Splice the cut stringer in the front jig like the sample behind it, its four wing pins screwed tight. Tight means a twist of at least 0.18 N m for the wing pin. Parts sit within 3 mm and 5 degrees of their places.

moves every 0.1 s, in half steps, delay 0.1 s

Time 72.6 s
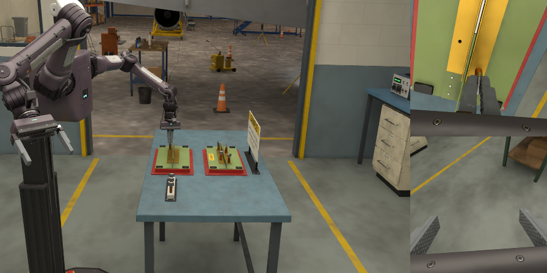C518 R396599510558560444431499427110e393513593 L456689804500600500402500478009e396575803

L497500500
hold
hold
L497498500500476500500
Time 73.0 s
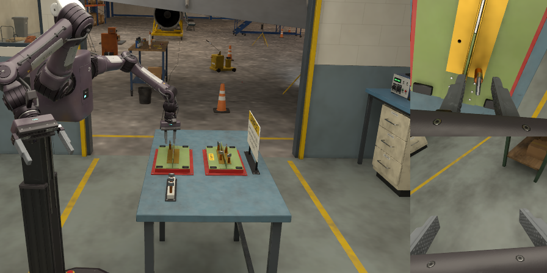C518 R397599510558560444431499427110e393513593 L456690804500600500402500478035e396575803

L498498499500432500500
L498498499500404500500
L497498500500396500500
L497500500500396500500
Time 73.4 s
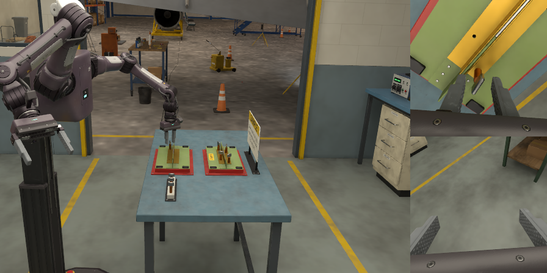C518 R397599510558560444431499427110e393513593 L456689804500600500435500424035e395577804

L497500500500396500500
L497498500500396500500
L497498500500396500500
L498498499500396500500e501504498
